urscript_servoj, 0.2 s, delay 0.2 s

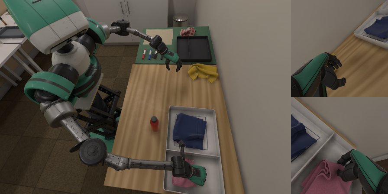R joints 75 42 -85 49 77 -39 11, 671 -369 32, -5 0 -100, 100 0 -5, 5, tips 9 40 123, 22 58 125, 5 62 125, -13 56 122, -27 58 109. L joints 47 62 -46 114 46 -62 37, 533 233 152, 7 -2 -100, -98 17 -7, 39, tips 15 -20 124, 21 -74 125, 4 -74 126, -13 -75 122, -28 -77 109. Torso joints 251. Base. Camera 530 -493 876, -17 55 -82, 98 15 -10
servoj([1.3093, 0.7355, -1.4834, 0.8609, 1.3487, -0.6748, 0.1957]) # right
rq_move(242) # right
set_thumb([0.009, 0.040, 0.123]) # right
set_index([0.022, 0.058, 0.125]) # right
set_middle([0.005, 0.062, 0.125]) # right
set_ring([-0.013, 0.056, 0.122]) # right
set_little([-0.027, 0.058, 0.109]) # right
servoj([0.8126, 1.0797, -0.8030, 1.9916, 0.8075, -1.0813, 0.6481]) # left
rq_move(151) # left
set_thumb([0.015, -0.020, 0.124]) # left
set_index([0.021, -0.074, 0.125]) # left
set_middle([0.004, -0.074, 0.126]) # left
set_ring([-0.013, -0.075, 0.122]) # left
set_little([-0.028, -0.077, 0.109]) # left
set_torso([0.251])
set_base([0.000, 0.000, 0.0000])

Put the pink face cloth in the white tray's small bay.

servoj([1.3085, 0.7190, -1.4776, 0.8328, 1.3571, -0.6709, 0.1780]) # right
rq_move(255) # right
set_thumb([0.016, 0.044, 0.122]) # right
set_index([0.021, 0.056, 0.124]) # right
set_middle([0.005, 0.059, 0.125]) # right
set_ring([-0.013, 0.059, 0.122]) # right
set_little([-0.027, 0.060, 0.109]) # right
servoj([0.8132, 1.0789, -0.8031, 1.9911, 0.8074, -1.0819, 0.6479]) # left
rq_move(152) # left
